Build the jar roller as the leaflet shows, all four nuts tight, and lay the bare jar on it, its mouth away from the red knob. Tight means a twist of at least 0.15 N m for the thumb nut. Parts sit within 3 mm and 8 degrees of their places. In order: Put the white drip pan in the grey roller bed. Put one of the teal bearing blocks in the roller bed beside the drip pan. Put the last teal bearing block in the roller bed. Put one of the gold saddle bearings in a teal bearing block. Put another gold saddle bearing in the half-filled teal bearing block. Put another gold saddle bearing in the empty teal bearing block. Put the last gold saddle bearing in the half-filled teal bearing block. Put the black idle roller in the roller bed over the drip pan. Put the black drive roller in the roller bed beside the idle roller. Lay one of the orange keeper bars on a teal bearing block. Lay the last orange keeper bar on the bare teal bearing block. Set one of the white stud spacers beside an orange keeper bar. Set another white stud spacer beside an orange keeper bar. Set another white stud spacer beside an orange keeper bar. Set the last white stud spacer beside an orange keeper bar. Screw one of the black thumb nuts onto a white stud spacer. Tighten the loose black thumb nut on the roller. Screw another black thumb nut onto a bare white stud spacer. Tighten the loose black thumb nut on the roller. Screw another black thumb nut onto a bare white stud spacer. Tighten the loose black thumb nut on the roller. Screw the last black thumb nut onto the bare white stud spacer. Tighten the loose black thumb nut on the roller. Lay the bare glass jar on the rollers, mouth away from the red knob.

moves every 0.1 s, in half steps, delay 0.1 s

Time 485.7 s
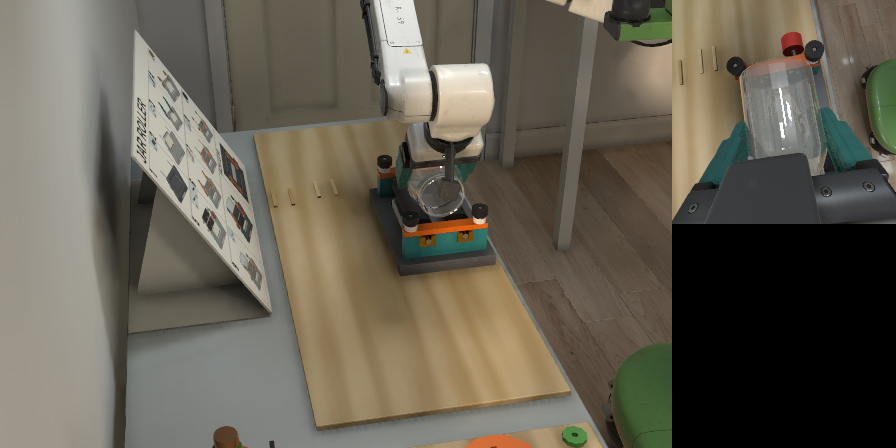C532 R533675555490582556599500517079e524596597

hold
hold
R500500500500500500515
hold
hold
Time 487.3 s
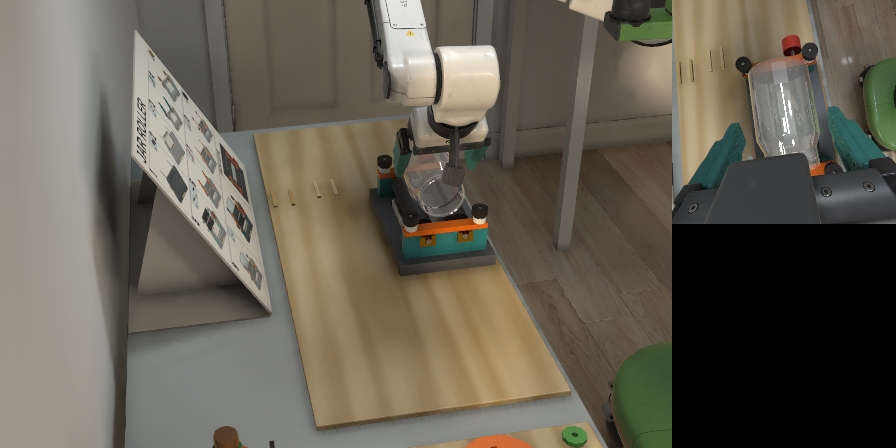C532 R533665550490582556599500517094e525592594

R502420488
R501414492
R501420496
R500438498
R500462500
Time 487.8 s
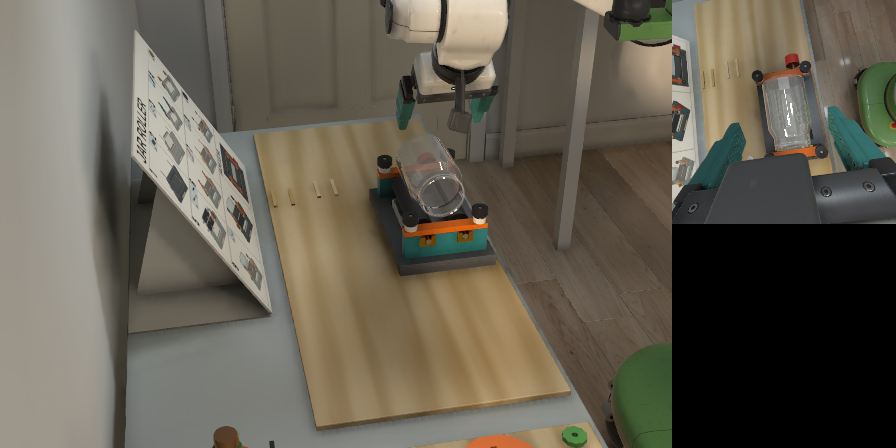C532 R534645547490582556599500517094e530580594

R500482500
hold
hold
hold
hold
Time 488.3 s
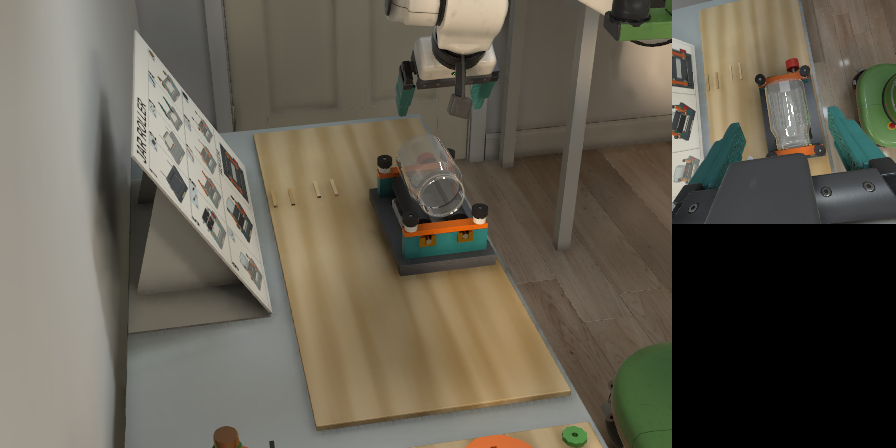C532 R534642547491582556599500517094e531577595

hold
hold
hold
hold
hold
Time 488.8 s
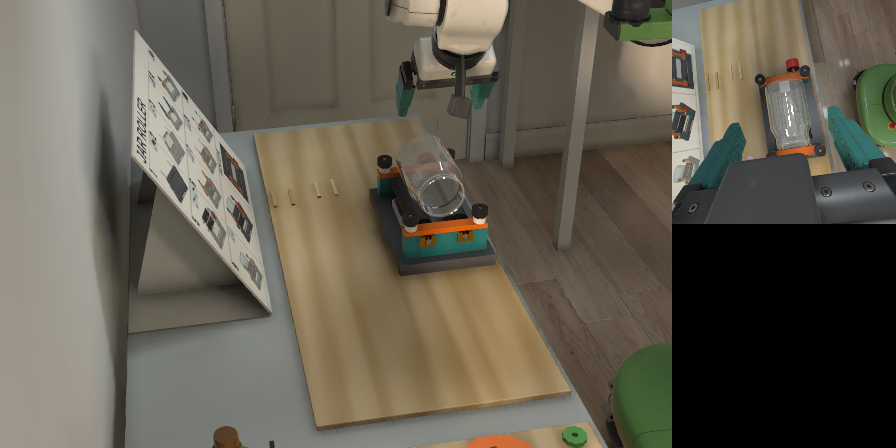C532 R534642547490582556599500517094e531577595

done
